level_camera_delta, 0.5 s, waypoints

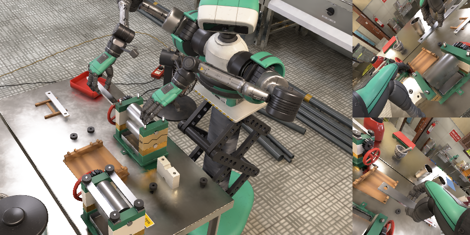R -208 942 1335, 0 100 1, -80 0 -59, 18, tips 14 30 124, 24 63 125, 6 63 125, -10 42 56, -22 42 51. L 14 961 1223, 1 100 0, 90 -1 44, 96, tips 15 22 118, 21 -115 119, 4 -115 120, -12 -116 116, -28 -114 96. Base. Camera 1183, 5 62 78, 100 -7 0

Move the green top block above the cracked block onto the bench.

R395528559500500500485t503526490i498488496m500488495r500499501l500500500 L475561517500493501500t500500500i500500499m500500500r500500500l500500499 B501500500
